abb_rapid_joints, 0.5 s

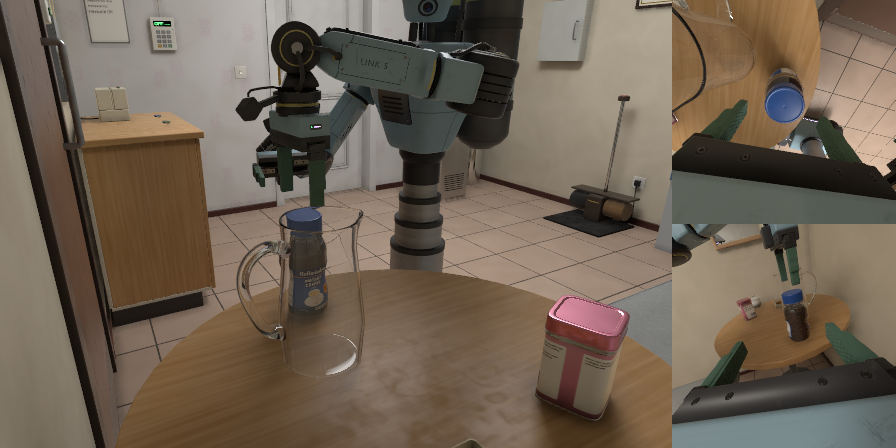R joints 35 5 -44 92 -102 41 -45, 462 158 165, 20 97 -11, 98 -20 0, 110. L joints 90 49 -78 69 86 -101 -158, 540 391 205, 0 0 -100, 4 -100 0, 97. Torso joints 204. Camera 810 1027 402, -43 -83 -34, -89 46 -1
T_ROB_R: MoveAbsJ [34.6,5.3,-43.7,91.6,-101.7,41.3,-44.7], vmax, fine, tool0;
T_ROB_R: g_MoveTo 110.0;
T_ROB_L: MoveAbsJ [89.9,48.6,-78.0,68.8,85.7,-101.1,-158.0], vmax, fine, tool0;
T_ROB_L: g_MoveTo 97.1;
Set_torso [204.1];

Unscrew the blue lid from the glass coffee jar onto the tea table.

T_ROB_R: MoveAbsJ [34.7,5.3,-43.7,91.7,-101.8,41.3,-44.5], vmax, fine, tool0;
T_ROB_L: MoveAbsJ [87.8,49.2,-80.8,69.8,86.2,-96.6,-157.4], vmax, fine, tool0;
T_ROB_L: g_MoveTo 90.1;
Set_torso [203.0];
